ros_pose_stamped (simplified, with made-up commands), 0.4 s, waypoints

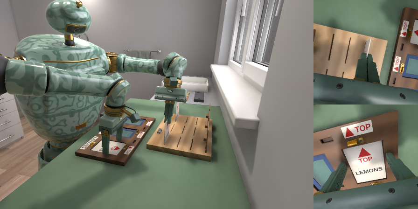R 493 -82 30, -11 -4 -99, 32 -95 0, 84. L 625 73 102, 11 -34 -93, -95 -30 0, 0. Base. Camera 926 -443 377, -53 78 -34, 82 57 2
right_pose: {position: {x: 0.4935, y: -0.0816, z: 0.0297}, orientation: {x: 0.985, y: 0.163, z: -0.057, w: 0.011}}
right_gripper: {position: 0.0839}
left_pose: {position: {x: 0.6253, y: 0.0727, z: 0.1021}, orientation: {x: 0.793, y: -0.581, z: 0.148, w: 0.107}}
left_gripper: {position: 0.0001}
base: {forward: 0.0000, left: 0.0000, turn_left: 0.000}

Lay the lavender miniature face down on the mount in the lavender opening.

right_pose: {position: {x: 0.4962, y: -0.0806, z: 0.0574}, orientation: {x: 0.982, y: 0.181, z: -0.050, w: 0.003}}
right_gripper: {position: 0.0879}
left_pose: {position: {x: 0.6250, y: 0.0735, z: 0.1333}, orientation: {x: 0.793, y: -0.581, z: 0.148, w: 0.107}}
left_gripper: {position: 0.0002}
base: {forward: 0.0001, left: 0.0001, turn_left: 0.000}
